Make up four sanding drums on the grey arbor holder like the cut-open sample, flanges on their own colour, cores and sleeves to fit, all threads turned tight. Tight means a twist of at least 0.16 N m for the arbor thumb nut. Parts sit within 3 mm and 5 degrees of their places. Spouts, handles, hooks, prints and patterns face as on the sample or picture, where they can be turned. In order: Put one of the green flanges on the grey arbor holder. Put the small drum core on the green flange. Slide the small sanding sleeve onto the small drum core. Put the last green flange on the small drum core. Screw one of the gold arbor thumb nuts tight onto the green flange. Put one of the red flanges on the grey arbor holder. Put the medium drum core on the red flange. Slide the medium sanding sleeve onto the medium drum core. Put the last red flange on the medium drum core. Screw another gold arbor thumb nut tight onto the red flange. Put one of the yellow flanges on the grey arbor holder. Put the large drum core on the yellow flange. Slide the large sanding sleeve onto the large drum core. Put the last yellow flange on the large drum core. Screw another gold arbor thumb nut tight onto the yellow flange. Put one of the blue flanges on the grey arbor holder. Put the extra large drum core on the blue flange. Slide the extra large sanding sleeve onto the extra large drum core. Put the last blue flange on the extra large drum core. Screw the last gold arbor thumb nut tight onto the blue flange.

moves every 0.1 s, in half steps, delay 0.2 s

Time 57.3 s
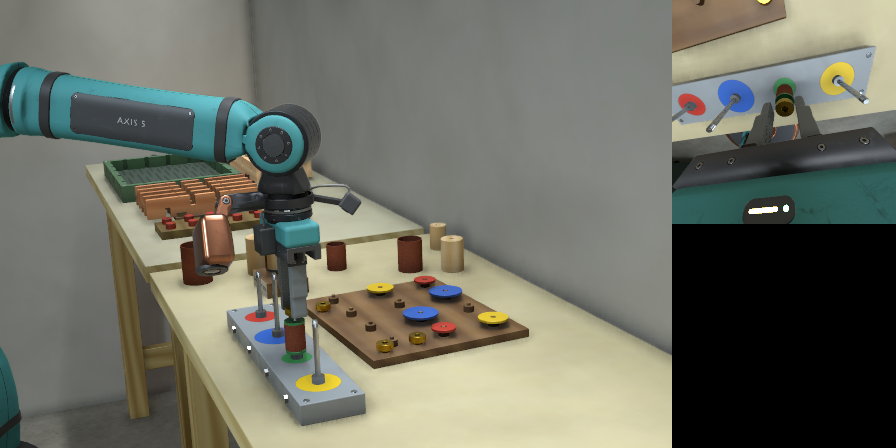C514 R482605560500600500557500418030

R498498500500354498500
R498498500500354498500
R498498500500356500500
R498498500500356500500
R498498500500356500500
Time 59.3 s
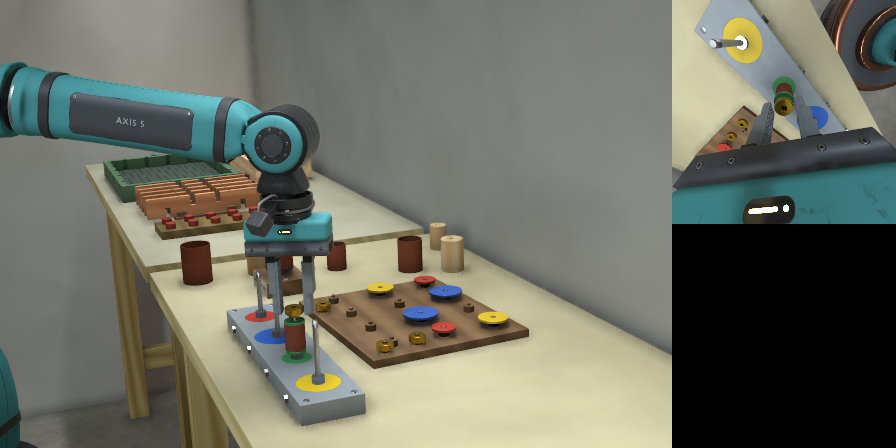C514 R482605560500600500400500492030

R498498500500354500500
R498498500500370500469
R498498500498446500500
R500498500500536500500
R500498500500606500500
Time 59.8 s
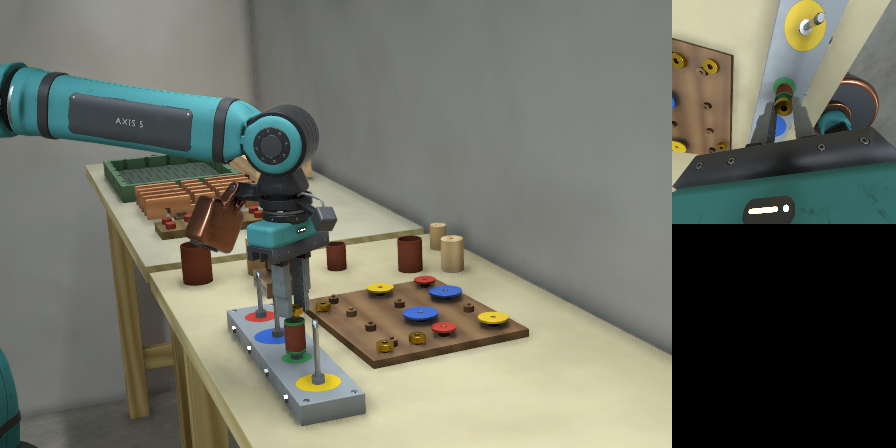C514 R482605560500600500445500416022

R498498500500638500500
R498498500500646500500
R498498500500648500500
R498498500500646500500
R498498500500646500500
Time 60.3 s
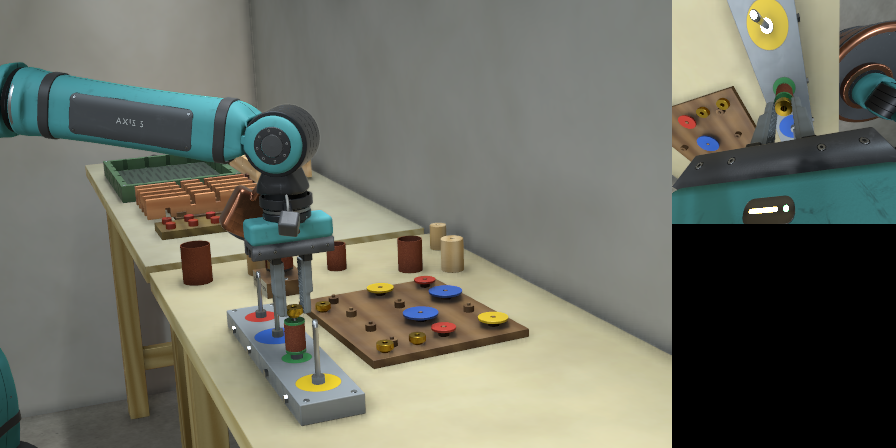C514 R482605560500600500401500488022

R498498500500644500500
R498498500500646500500
R498498500500646500500
R498498500500646500500
R498498500500644500500
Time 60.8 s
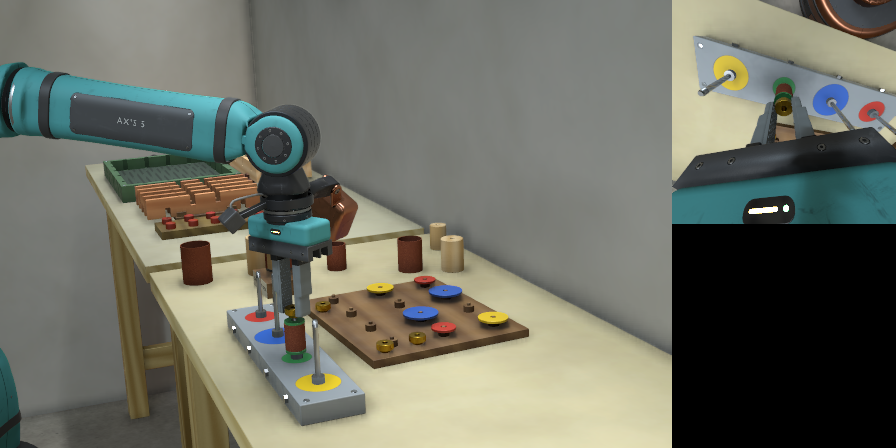C514 R482606560500600500440500580022

R498498502500644500500
R498498502500646498500
R498498502500646498500
R498498502500646498500
R498498502500644498500
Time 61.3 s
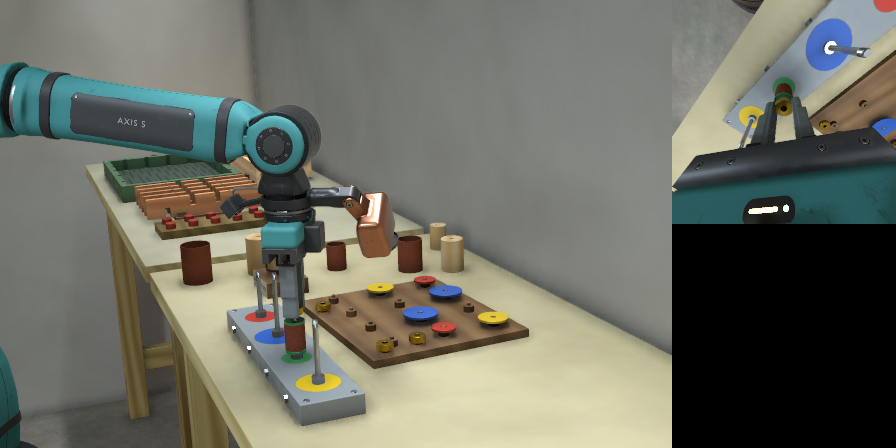C514 R482606559500600500539500592022

R498498502500644498500
R498498502500646498500
R498498502500646498500
R498498502500646498500
R498498502500644498500
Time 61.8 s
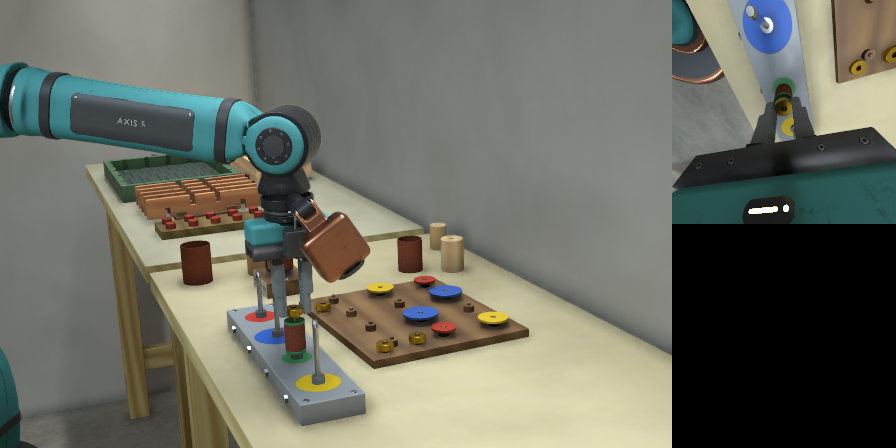C514 R482606559500600500599500512022

R498498502500646498500
R498498502500646498500
R498498502500646498500
R498498502500644498500
R498498502500638498500
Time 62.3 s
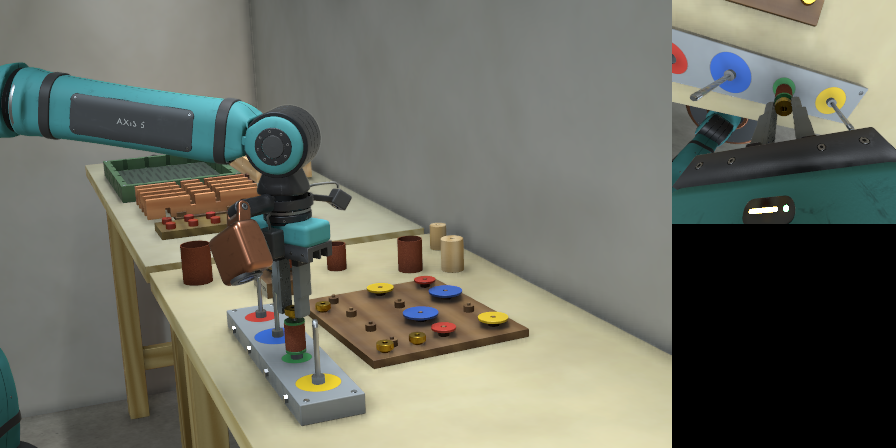C514 R482606559500600500560500420022

R498498502500598500500
R500498502500554500500
hold
hold
hold
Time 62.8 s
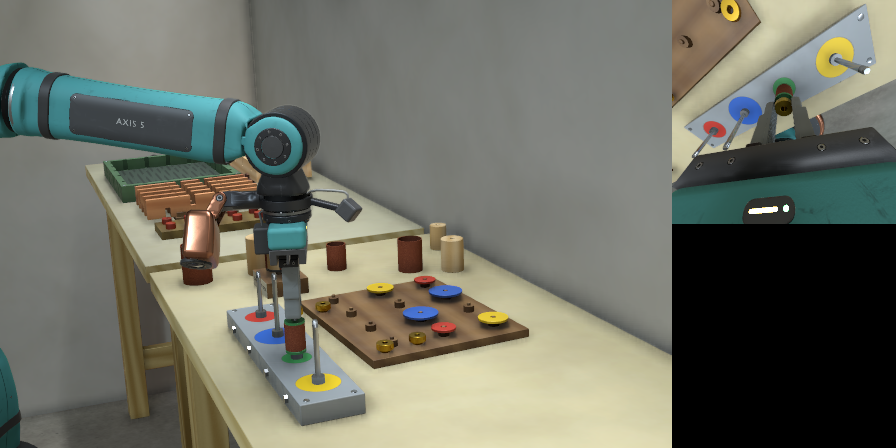C514 R482606559500600500501500400022

hold
R500498502498452498510
R500498502498406498508
R498498500500370500500
R496496501500358500500
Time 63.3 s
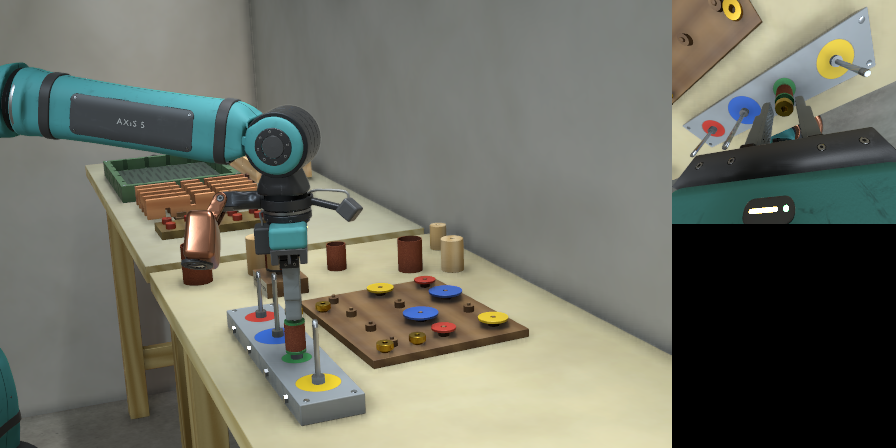C514 R482606560500600500520500402031

R496496501500356500500
R498498500500354498500
R498498500500354498500
R498498500500354500500
R498498500498354500500
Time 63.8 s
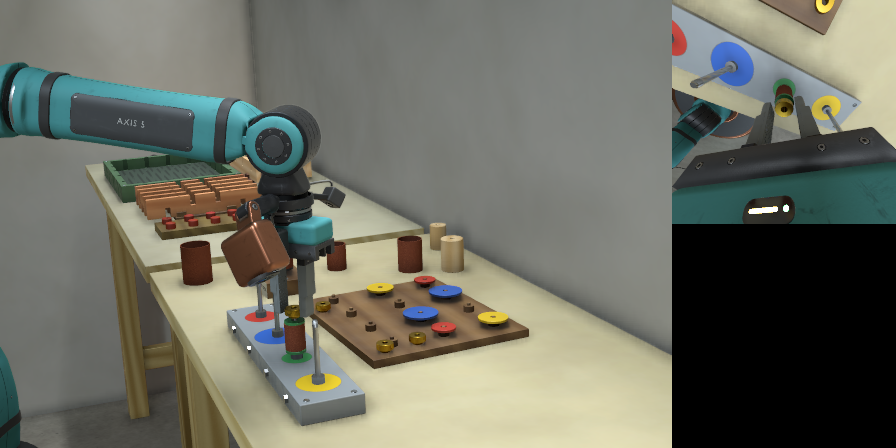C514 R482606560500600500594500467030

R498498500498356500500
R498498500500356498500
R496498501500356498500
R496498501502354500500
R498496500500354500500
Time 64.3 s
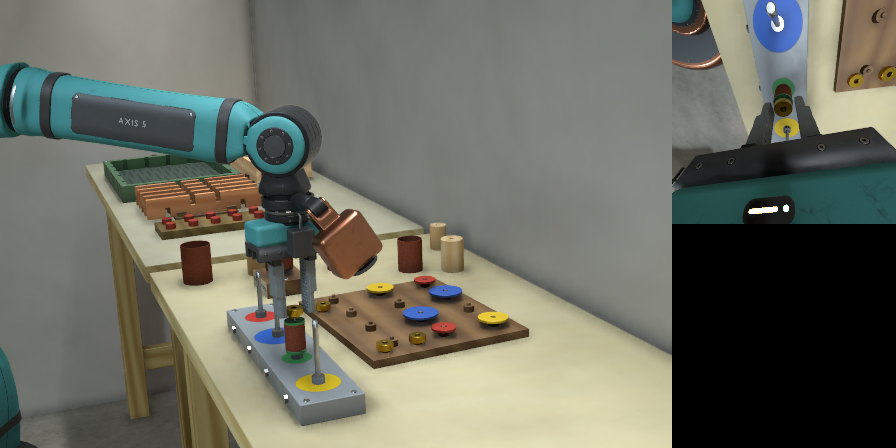C514 R482606560500600500576500565030

R498496500500354500500
R498498500500354500500
R498498500500354500500
R498498500500356500500
R498498500500356500500
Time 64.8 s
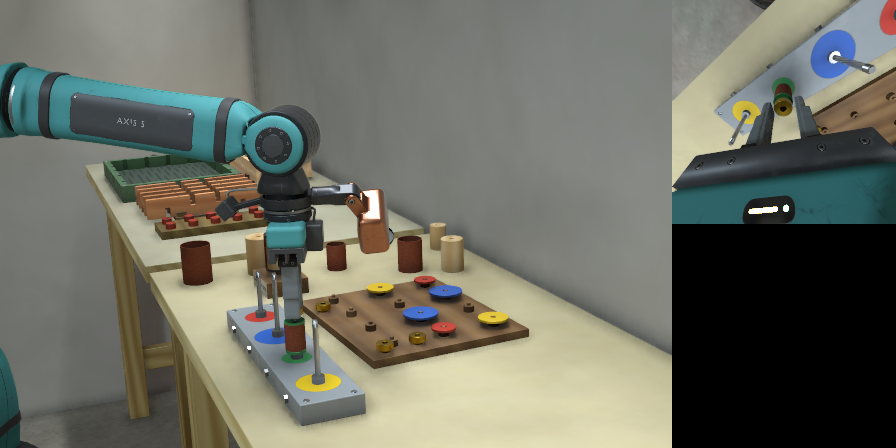C514 R482606560500600499481501598030

R498498500500356500500
R498498500500354500500
R498498500500354502500
R498498500500354502500
R498498500500354502500
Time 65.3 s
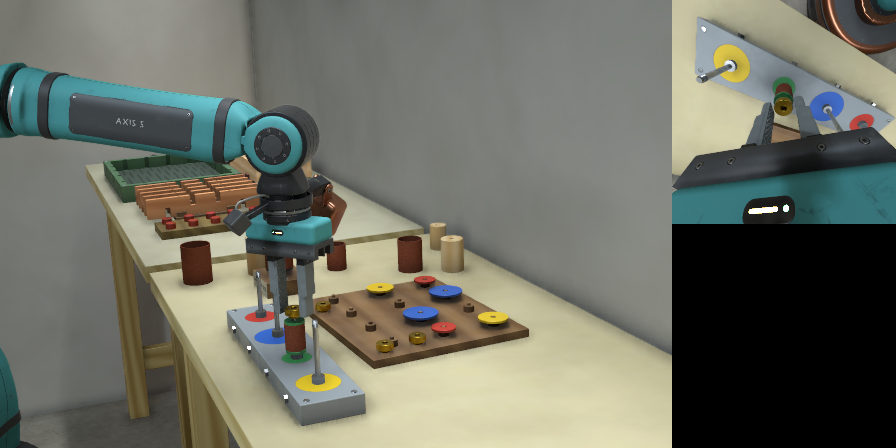C514 R482606560501600499406501533030

R498498500500356500500
R498498500500356500500
R498498500500356500500
R498498500500370500470
R498498500500446500500
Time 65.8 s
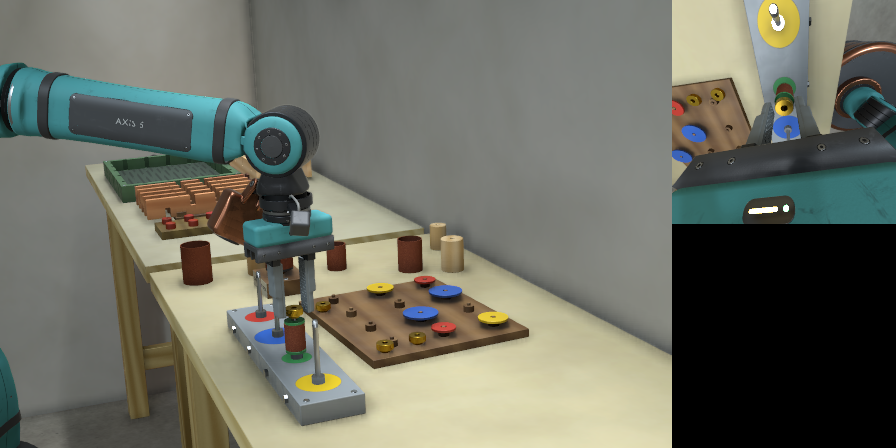C514 R482606560501600500424501436030

R498498500498536500500
R498498500498606500500
R498498500500636500500
R498498500502642500500
R500498500502644500500
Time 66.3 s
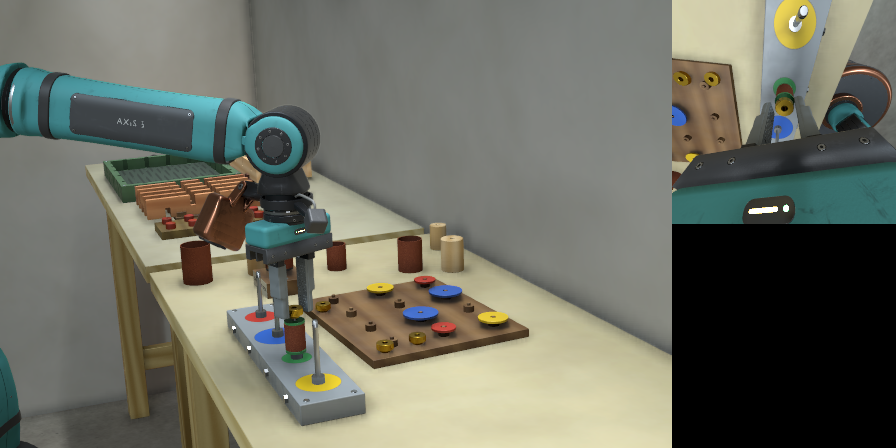C514 R482606560500600499414500449022

R498498500502644498500
R498498500502646498500
R498498500502646498500
R498498500500646498500
R498498500500646498500
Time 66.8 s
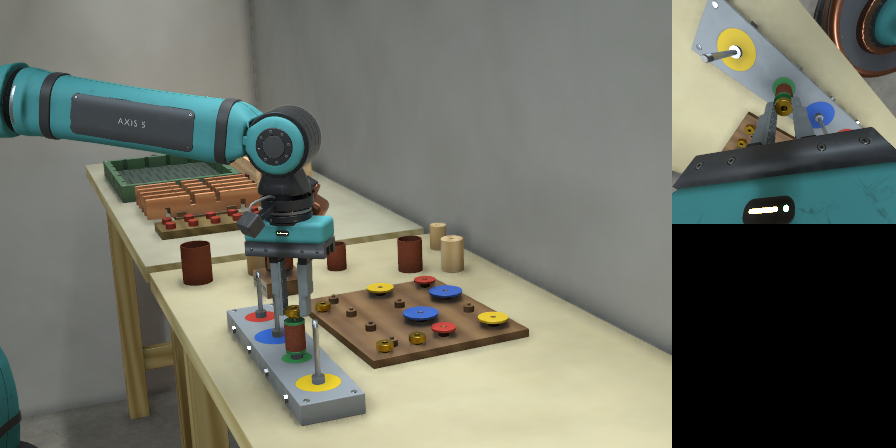C514 R482606560500600500413500549022

R498498500500646498500
R498498500500646498500
R498498500500644498500
R498498500500644498500
R498498502500644498500
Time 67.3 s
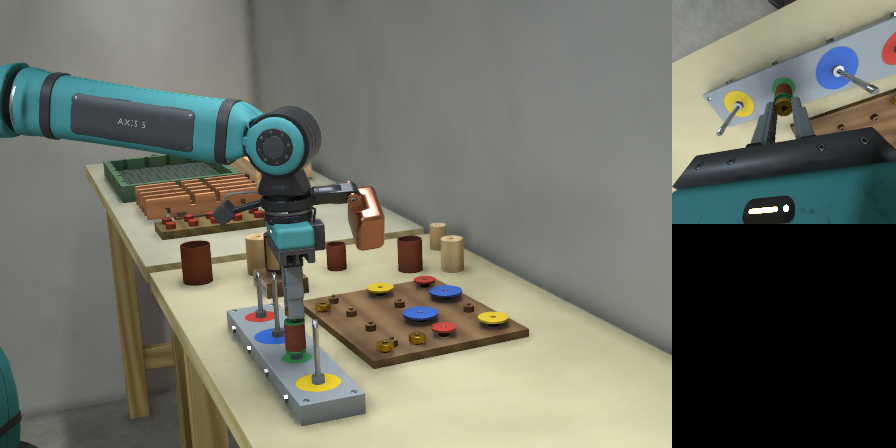C514 R482606559500600500499500600022

R498498502500646500500
R498498502498646500500
R498498502498646500500
R498498502500646500500
R498498502500646500500
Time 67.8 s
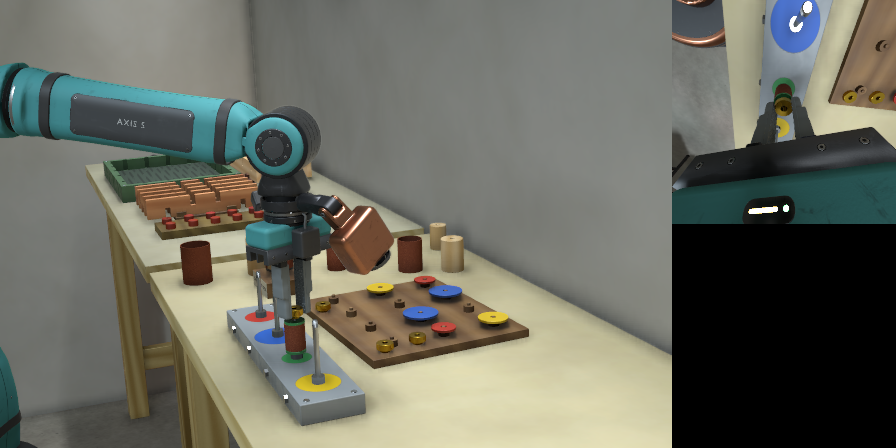C514 R482606559500600500586500552022

R498498502500644500500
R498498502500644500500
R498498502500644500500
R498498502500646500500
R498498502500646500500
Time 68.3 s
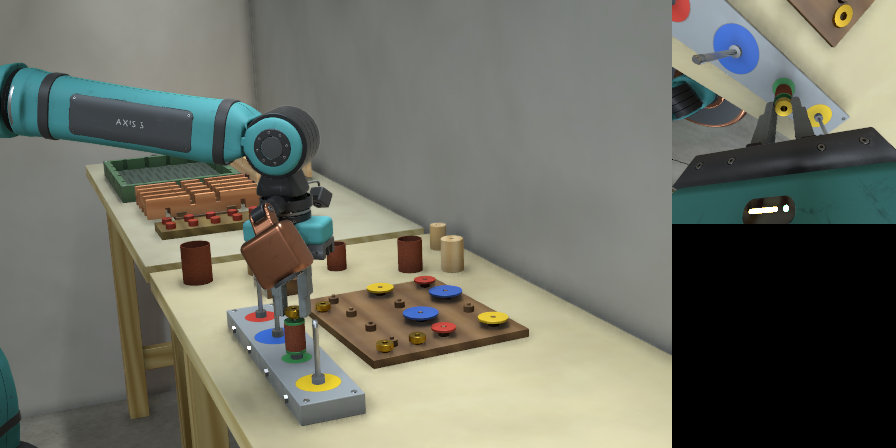C514 R482606559500600500588500452022

R498498502500646500500
R498498502500638500500
R500498502500598500500
R500496502500554500500
hold
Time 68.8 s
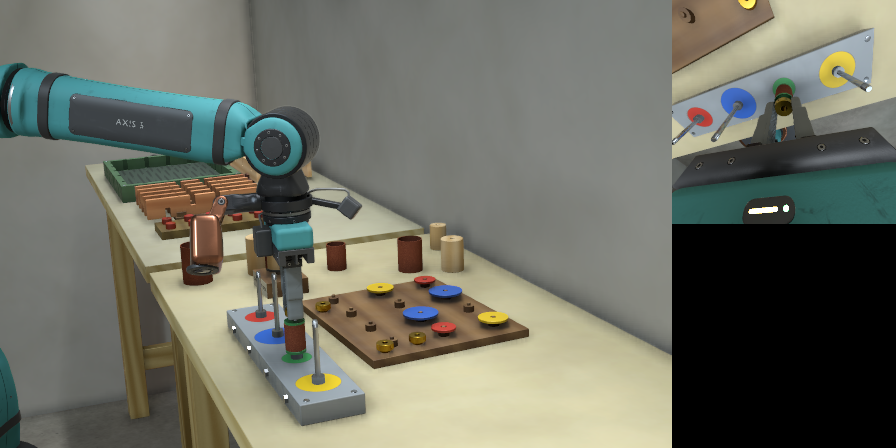C514 R482606559500600500509500400022

hold
hold
hold
R500496502500452500510
R500496502500406500508
